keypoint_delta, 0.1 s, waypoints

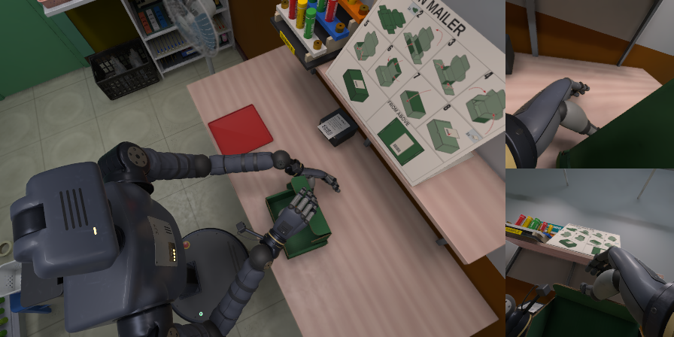R 91 794 254, 53 30 80, 35 -93 11, 25, tips 16 27 124, 21 67 125, 4 68 125, -13 68 121, -27 70 109. L 200 1019 320, 33 57 -75, -91 0 -40, 96, tips 15 10 124, 21 -105 124, 4 -106 125, -13 -107 122, -28 -103 103. Base. Camera 1926, -7 91 40, 100 7 0

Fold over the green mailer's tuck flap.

R487530498482533492508492501t495476501 L503502501498499500498500500t502501500i500500500m500500500r500501500l499499500 B501500499
